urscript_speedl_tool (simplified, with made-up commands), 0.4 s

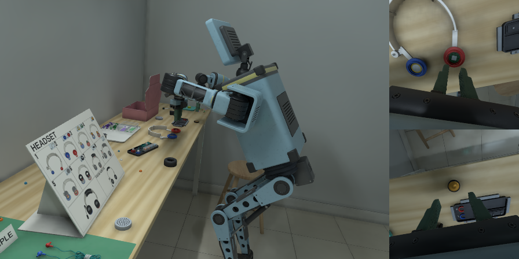R 71 490 2022, -1 100 0, -12 -1 -99, 56. L -52 498 1754, 0 100 0, 60 0 80, 22. Base. Camera 586, 3 30 95, 99 -10 0

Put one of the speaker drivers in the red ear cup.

right: speedl(in_tool([0.003, -0.002, 0.058, 0.00, 0.00, 0.00]), a=5)
right: rq_move(125)
left: speedl(in_tool([0.000, 0.000, 0.000, 0.00, 0.00, 0.00]), a=5)
left: rq_move(205)
set_base([0.000, 0.000, 0.000])
